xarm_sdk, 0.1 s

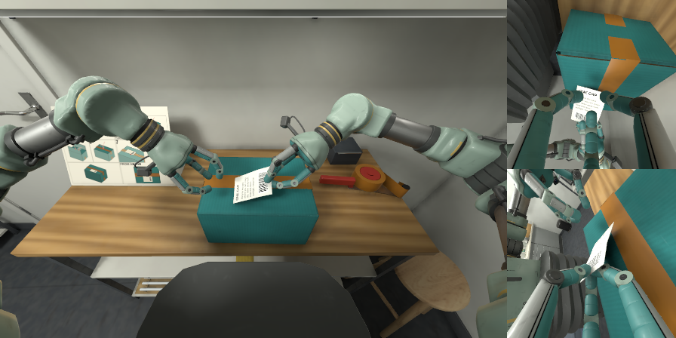R 403 -42 1036, -34 77 -55, 22 -50 -84, 0, tips 0 -9 146, 5 3 146, -6 3 145. L 407 106 1035, 6 -57 -82, 81 51 -29, 30, tips 0 23 147, 20 -11 147, -20 -11 147. Base. Head 0 45. Camera 108 0 1368, 71 0 -71, 0 -100 0
right.set_servo_cartesian([403.0, -42.4, 1036.1, -123.2, 0.3, 23.6])
right.set_gripper_position(0)
right.move_thumb(0.0, -8.9, 145.9)
right.move_index(5.3, 2.9, 146.0)
right.move_middle(-5.9, 3.0, 145.4)
left.set_servo_cartesian([407.4, 105.9, 1034.7, -160.2, 29.7, 132.4])
left.set_gripper_position(179)
left.move_thumb(0.0, 22.9, 146.8)
left.move_index(19.9, -11.0, 146.8)
left.move_middle(-20.0, -11.5, 146.6)
base.move(0.0, 0.0, 0.0)
head.move(0.0, 44.7)

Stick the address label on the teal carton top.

right.set_servo_cartesian([402.9, -40.7, 1031.9, -123.2, 0.2, 23.5])
right.move_thumb(0.0, 1.1, 140.2)
right.move_index(-7.6, -4.7, 137.3)
right.move_middle(6.8, -3.7, 137.6)
left.set_servo_cartesian([406.9, 105.4, 1034.5, -160.4, 29.7, 132.1])
left.set_gripper_position(180)
left.move_thumb(0.0, 23.2, 146.8)
left.move_index(20.3, -11.1, 146.9)
left.move_middle(-20.0, -11.0, 146.9)
base.move(0.0, 0.1, 0.0)
head.move(-0.1, 44.7)
